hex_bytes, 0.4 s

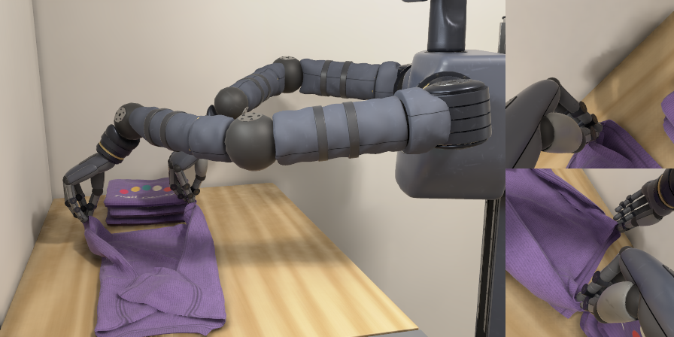R -143 352 1215, -4 99 15, -90 3 -44, 0, tips 12 42 124, 21 45 124, 2 49 126, -13 47 122, -27 49 109. L -350 364 1154, -3 100 -1, 100 3 3, 0, tips 13 -44 124, 21 -48 125, 2 -50 127, -13 -47 122, -28 -49 110. Base. Camera 1226, 0 23 97, 100 2 0

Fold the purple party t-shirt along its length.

7C78CB8138127D378EFFF800800800800800800800800800800800800800800800800800800800800800FFF800800800800800800800800800800800800800800800800800800
